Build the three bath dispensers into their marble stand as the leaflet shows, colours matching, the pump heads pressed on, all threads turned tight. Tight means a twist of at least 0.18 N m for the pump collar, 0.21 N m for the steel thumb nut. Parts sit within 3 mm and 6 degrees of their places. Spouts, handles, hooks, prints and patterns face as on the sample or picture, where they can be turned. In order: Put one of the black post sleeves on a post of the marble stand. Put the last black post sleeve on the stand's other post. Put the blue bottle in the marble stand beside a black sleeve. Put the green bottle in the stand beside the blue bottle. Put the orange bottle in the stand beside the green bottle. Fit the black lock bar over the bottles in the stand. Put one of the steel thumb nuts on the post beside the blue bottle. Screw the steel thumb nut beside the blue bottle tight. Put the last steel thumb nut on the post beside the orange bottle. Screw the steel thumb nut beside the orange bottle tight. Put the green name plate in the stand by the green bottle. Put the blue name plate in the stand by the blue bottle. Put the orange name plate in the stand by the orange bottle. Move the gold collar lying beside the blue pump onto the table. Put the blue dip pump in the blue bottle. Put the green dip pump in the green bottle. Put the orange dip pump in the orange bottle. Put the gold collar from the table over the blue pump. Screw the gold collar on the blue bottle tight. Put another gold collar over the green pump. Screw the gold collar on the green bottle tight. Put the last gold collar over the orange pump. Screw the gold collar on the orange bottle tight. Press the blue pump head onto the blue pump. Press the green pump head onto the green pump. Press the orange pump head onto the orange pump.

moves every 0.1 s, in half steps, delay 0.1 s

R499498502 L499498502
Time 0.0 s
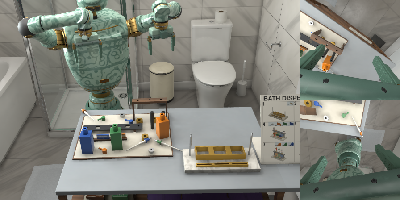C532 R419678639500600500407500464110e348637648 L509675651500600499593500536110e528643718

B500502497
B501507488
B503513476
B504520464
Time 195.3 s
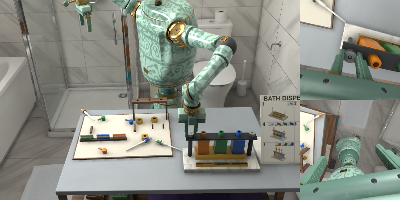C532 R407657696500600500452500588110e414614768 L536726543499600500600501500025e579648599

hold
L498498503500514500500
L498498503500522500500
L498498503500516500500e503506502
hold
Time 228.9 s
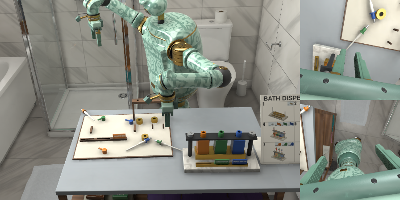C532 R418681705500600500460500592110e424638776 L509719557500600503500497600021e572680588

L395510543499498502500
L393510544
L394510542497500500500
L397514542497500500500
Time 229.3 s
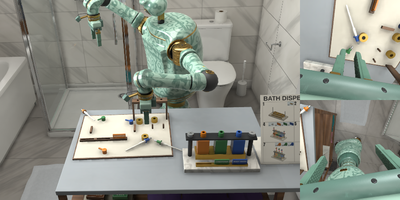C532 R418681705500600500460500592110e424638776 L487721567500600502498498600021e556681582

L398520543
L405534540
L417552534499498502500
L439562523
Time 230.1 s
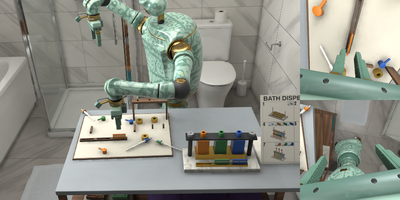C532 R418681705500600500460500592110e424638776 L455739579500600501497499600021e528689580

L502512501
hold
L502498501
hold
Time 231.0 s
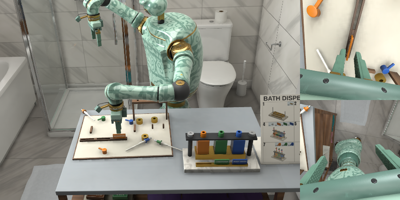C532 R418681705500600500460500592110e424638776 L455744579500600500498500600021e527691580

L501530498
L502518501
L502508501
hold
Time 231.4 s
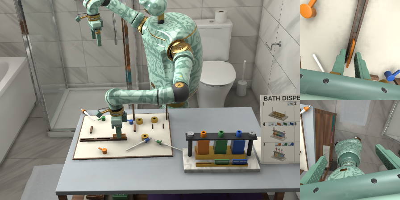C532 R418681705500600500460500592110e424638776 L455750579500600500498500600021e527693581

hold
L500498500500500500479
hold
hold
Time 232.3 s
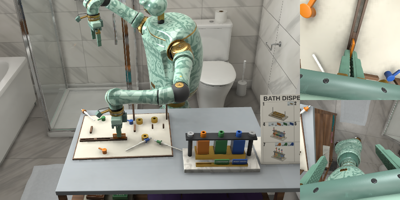C532 R418681705500600500460500592110e424638776 L455750579500600500498500600004e527693581

L500476500
L500486500
hold
hold
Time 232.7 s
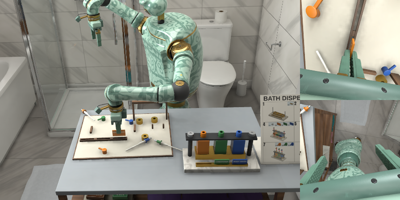C532 R418681705500600500460500592110e424638776 L455745579500600500498500600004e527691580

hold
L502484501
L502464501
L503438500
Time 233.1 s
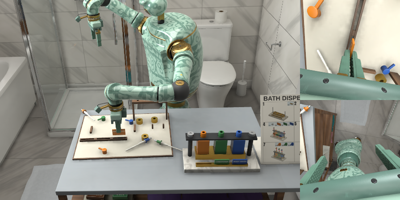C532 R418681705500600500460500592110e424638776 L455743579500600500498500600004e527691580

L504418498
L515402493
L530398485503502500500
L554414472
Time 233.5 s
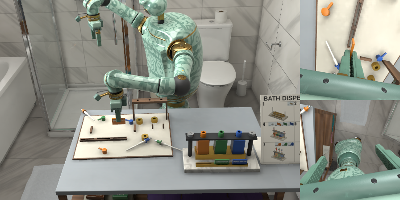C532 R418681705500600500460500592110e424638776 L457725578500600500498500600004e528684580

L573434459
L588458452
L597478446503500500500
L603492445503502500500
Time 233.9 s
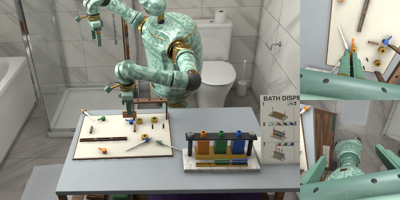C532 R418681705500600500460501592110e424638776 L473712569500600501499499600004e540678580

L600496446
L601498444501502498500
L600498446
L600498446503500500500
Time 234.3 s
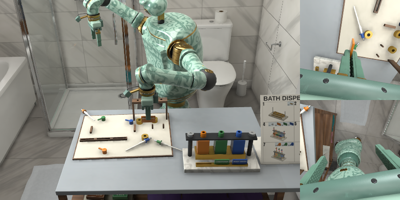C532 R418681705500600500460501592110e424638776 L494711557500600503500497600004e556679582

L601498444
L600498446
L600498446501502498500
L600498446
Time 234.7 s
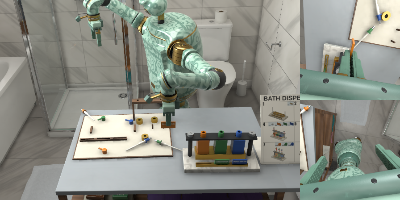C532 R418681705500600500460501592110e424638776 L516711545499600505500495600004e567680586

L601500444
L601506444500500500500e521482512
L596520448501500498500e516478512
L585546453501502498500
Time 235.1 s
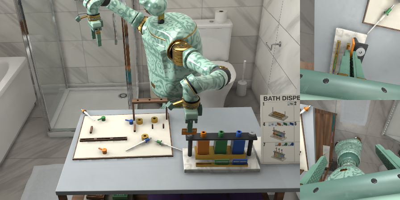C532 R418681705500600500460501592110e424638776 L537712533499600507501493600004e573679589

L569570461
L544588472
L525596486
L509586494
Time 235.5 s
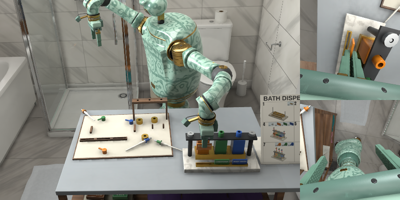C532 R418681705500600500460501592110e424639776 L549728526500600508502492600004e575679590

L503568500
L500548500
L500530500
L499516502
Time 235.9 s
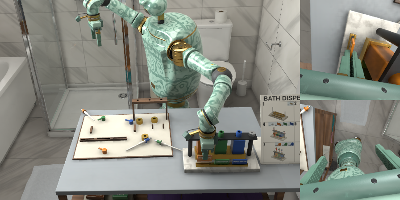C532 R418681705500600500460501592110e424639776 L550742525500600507502493600004e575681590

hold
hold
hold
L502500501
L500504503
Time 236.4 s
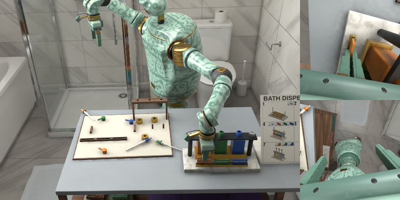C532 R418681705500600500460500592110e424638776 L550743526500600507502493600004e575681590

L500508503502500501500
L500508500
L500508500
L499508502
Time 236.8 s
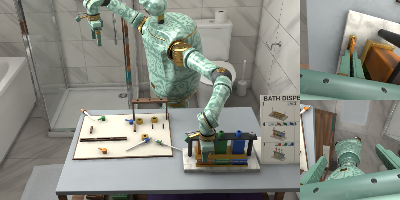C532 R418681705500600500460500592110e424638776 L550745526500600508502492600004e575681589

L500508503
L502508501
L500510500
L500510500
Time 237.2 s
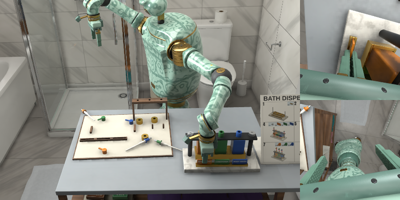C532 R418681705500600500460500592110e424638776 L550747526500600508502492600004e575682589

L500506500
L500500500
hold
hold
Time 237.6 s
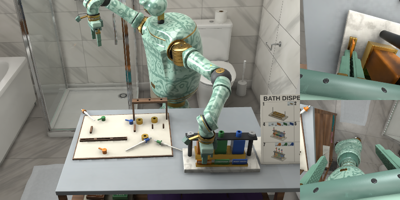C532 R418681705500600500460500592110e424639776 L550748526500600508502492600004e574682589

hold
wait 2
L502500501500500500510
hold
hold
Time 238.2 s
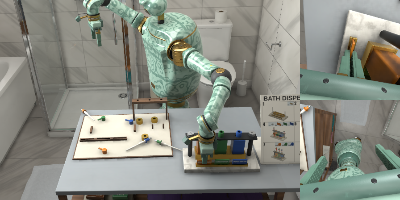C532 R418681705500600500460500592110e424638776 L550748526500600508502492600012e574682589

L500488500
L500474500
L500450500
L502426501500500500536
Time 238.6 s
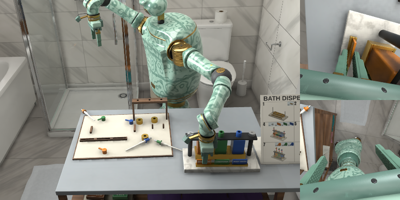C532 R418681705500600500460500592110e424638776 L550745526500600508502492600014e575681589

L500406503500504500500
L500394503500510500500
L496392512498522499500
L490398525497536500500
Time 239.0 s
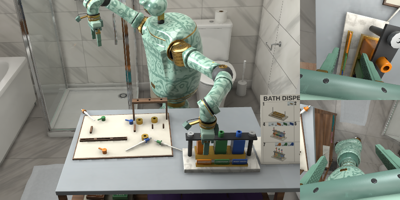C532 R418681705500600500460500592110e424638776 L550727526500600507505493600050e575677590

L481420548497546500500
L471450572497550500500
L463486589497550500500
L461516600499550502500e551508539
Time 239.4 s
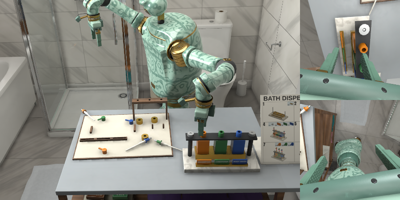C532 R418681705500600500460500592110e424638776 L546710535502600504534496594050e581671594

L459534603500552503500e544522534
L459540603500554503500
L459544599500552503500
L460552597500552503500
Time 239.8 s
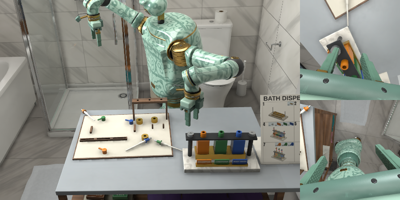C532 R418681705500600500460500592110e424638776 L538715556502600501566498575050e591674602

L464564585500550503500e517524517
L471578572500548503500e515532513
L478578551502534504500
L487570532
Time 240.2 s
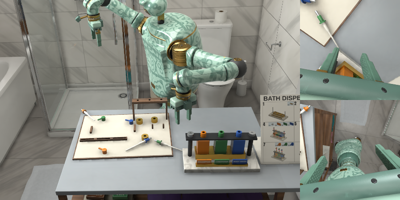C532 R418681705500600500460500592110e424639776 L531726572501600499587499550050e595679606

L494554518502504501500
L497536508
L499518504
hold
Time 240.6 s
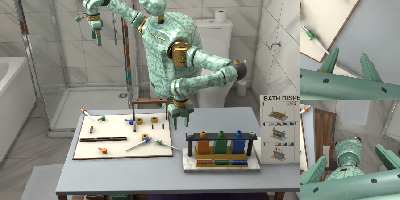C532 R418681705500600500460500592110e424638776 L528741578500600500592500539050e595681606

L500500500
L500500500
hold
R502494501 L502494501e500482500
R503482502e506484502 L503482500e498438499
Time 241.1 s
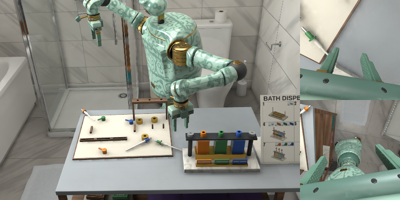C532 R418681705500600500460500592110e424638776 L528742578500600500592500540050e595681606

R503466502e512468501 L502468501e493402495
R503452502499500502500e514458500 L502454501499500502500e491392496
R502446501e516454499 L502448501e492398497
R502450501e514452498 L500448500e492410497
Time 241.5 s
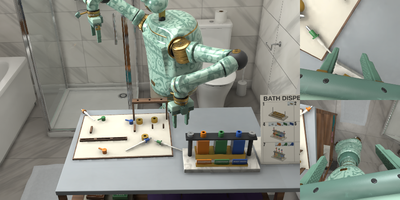C532 R418674705500600499460501592110e426632776 L528735578500600500592501539050e594664605

R500458500e512454496 L500456500e492424494
R500460500e511456498 L500458500e492430494
R500456500e511454498 L501454498e492430497
R500456500e511456498 L502456501e491432496
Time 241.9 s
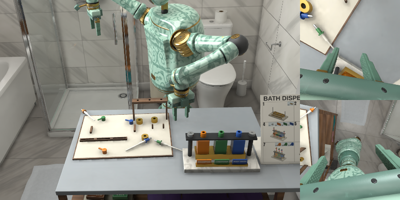C532 R419664705500600499460500592110e429622776 L528725578499600500592501539050e592646604

R500458500e510456497 L502458501e491432496
R500456500e510454497 L500456500e488428496
R498462499501500498500e508458499 L500462500e485430494
R498476499e504468498 L500474500e481440492
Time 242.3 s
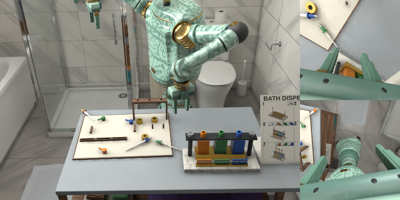C532 R418655705500600499460501592110e431613776 L529716578499600500592501539050e590631604

Re501484498 Le481460496
L500498500500500500500
R499500502
hold
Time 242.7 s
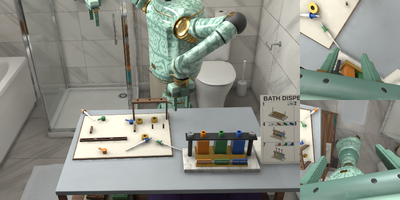C532 R418652705500600500460500592110e432609775 L529713578500600500592500540050e587623603

hold
hold
L500498500 B503499500
B508497499
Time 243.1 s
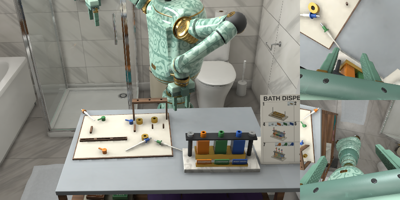C532 R418652705500600500460500592110e432609775 L529713578499600500592501540050e587623603

B513494498
B518492497
B523490497
B526489496
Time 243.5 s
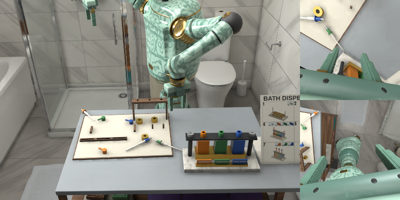C532 R413652705500600500461500592110e427609776 L522713578499600500592501539050e581623603

B528488496
B529487496
B530487496
B528488496
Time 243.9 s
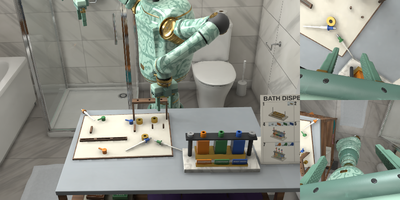C532 R400652707500600500462500592110e414609777 L508713578499600500593501538050e567623602

B525489496
B522490497
B518492497
B513494498
